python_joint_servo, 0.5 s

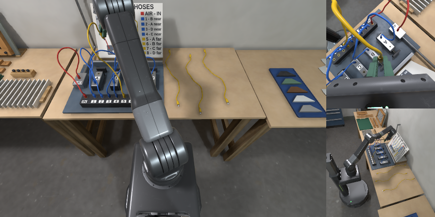R joints -24 58 25 28 109 -110, 645 301 1108, -38 31 -87, 63 77 0, 12. Torso joints 483. Base. Head 0 55. Camera -95 1 1514, 57 0 -82, 0 -100 0
arm.servo_j([-0.415, 1.006, 0.432, 0.481, 1.911, -1.924])
arm.gripper.move(0.012)
torso.move(0.483)
base.move(0.000, 0.000, 0.000)
head.move(-0.001, 0.960)

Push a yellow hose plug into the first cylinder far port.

arm.servo_j([-0.456, 1.188, 0.369, 0.692, 1.858, -1.887])
arm.gripper.move(0.000)
